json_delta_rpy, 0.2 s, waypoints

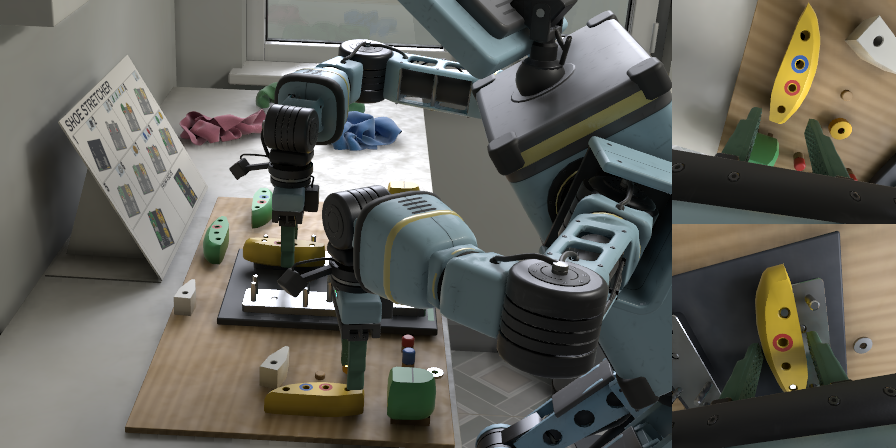R 502 -51 54, 0 0 -100, 0 -100 0, 49. L 389 322 70, 0 0 -100, 16 -99 0, 49. Base. Camera 379 1466 757, 3 -92 -39, -100 -5 3

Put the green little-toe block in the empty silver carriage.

{"right": {"position": {"x": 0.0, "y": 0.0, "z": 26.0}, "rotation": {"roll": 0.1, "pitch": -0.1, "yaw": 0.0}}, "left": {"position": {"x": 0.0, "y": 0.0, "z": 0.1}}, "base": {"forward": 0.4, "left": -0.4, "turn_left": 0.0}}
